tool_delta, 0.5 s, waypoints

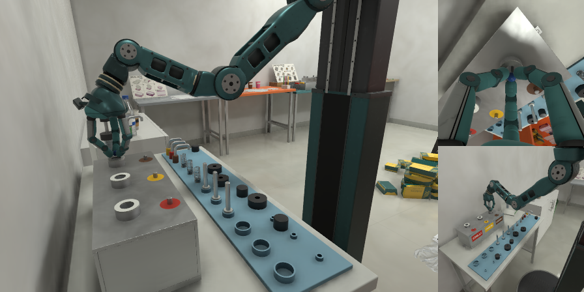R -279 206 617, 0 100 0, 76 0 64, 10, tips 0 -12 152, 12 7 152, -12 7 152. Base. Camera 376, -1 31 95, 100 4 0

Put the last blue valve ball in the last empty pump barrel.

R500501501501500500490t500502500i497499499m503498499 B500500500
